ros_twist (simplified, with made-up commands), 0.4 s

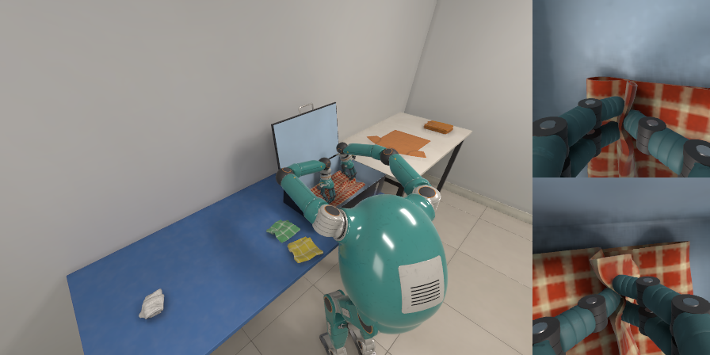R 641 -237 50, -14 -35 -93, -90 -35 27, 0, tips 0 -8 145, 12 1 145, -12 2 145. L 467 11 46, -25 -12 -96, 87 41 -27, 0, tips 0 10 145, 12 -5 147, -12 -6 148. Base. Camera -578 661 1011, 80 -21 -56, -26 -97 -1

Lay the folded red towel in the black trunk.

right_twist: {linear: {x: 0.000, y: 0.001, z: -0.024}, angular: {x: 0.00, y: 0.00, z: 0.00}}
right_gripper: {position: 0.000}
right_thumb: {thumb_x: 0.000, thumb_y: 0.000, thumb_z: 0.000}
right_index: {index_x: 0.000, index_y: 0.000, index_z: 0.000}
right_middle: {middle_x: 0.000, middle_y: 0.000, middle_z: 0.000}
left_twist: {linear: {x: 0.002, y: 0.002, z: -0.028}, angular: {x: 0.00, y: 0.00, z: 0.00}}
left_gripper: {position: 0.000}
left_thumb: {thumb_x: 0.000, thumb_y: 0.000, thumb_z: 0.000}
left_index: {index_x: 0.000, index_y: 0.000, index_z: 0.000}
left_middle: {middle_x: 0.000, middle_y: 0.000, middle_z: 0.000}
cmd_vel: {linear: {x: 0.000, y: 0.000}, angular: {z: 0.000}}
